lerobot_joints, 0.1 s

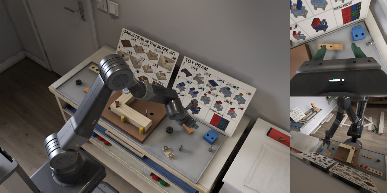R joints 27 46 83 19 18 -27, 608 -327 117, 54 -16 -83, -29 -96 0, 84. Torso joints 470. Base. Camera -173 -611 1226, 53 39 -75, 59 -80 0
{"j1.pos": 27.3, "j2.pos": 46.3, "j3.pos": 82.6, "j4.pos": 19.2, "j5.pos": 18.2, "j6.pos": -26.9, "grip.pos": 76, "t1.pos": 470.0, "forward.pos": 0.0, "left.pos": 0.0, "turn_left.pos": 0.0}

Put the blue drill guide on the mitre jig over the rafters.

{"j1.pos": 33.3, "j2.pos": 50.7, "j3.pos": 74.5, "j4.pos": 36.0, "j5.pos": 21.5, "j6.pos": -50.1, "grip.pos": 76, "t1.pos": 470.0, "forward.pos": 0.0, "left.pos": -0.1, "turn_left.pos": 0.0}
